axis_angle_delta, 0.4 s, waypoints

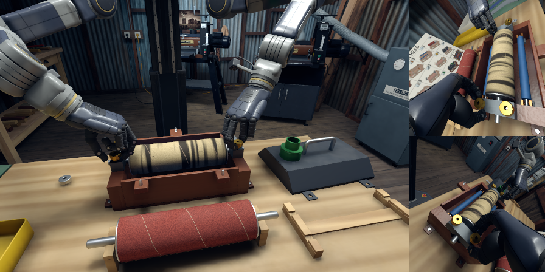R 483 -146 118, -1 0 -100, -24 97 0, 27, tips 15 26 124, 23 68 125, 6 68 125, -10 40 66, -21 39 60. L 481 156 121, 1 1 -100, -59 81 0, 28, tips 14 -25 124, 23 -68 125, 6 -69 125, -10 -40 66, -21 -39 59. Base. Camera 931 -14 397, -86 16 -48, 18 98 0

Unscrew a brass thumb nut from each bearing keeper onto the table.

right position: -0.1 0.1 0.0; rotation: -0.01 -0.01 -1.00 24.4; gripper: 2.8; thumb: 0.0 0.0 0.0; index: 0.0 0.0 0.0; middle: 0.0 0.0 0.0; little: 0.0 0.0 0.0
left position: -0.1 0.0 -0.1; rotation: 0.00 0.01 -1.00 24.7; gripper: 2.8; thumb: 0.0 0.0 0.0; index: 0.0 0.0 0.0; middle: 0.0 0.1 0.0; ring: 0.0 0.0 -0.1; little: 0.1 0.0 0.0
base: 0.0 0.0 0.0
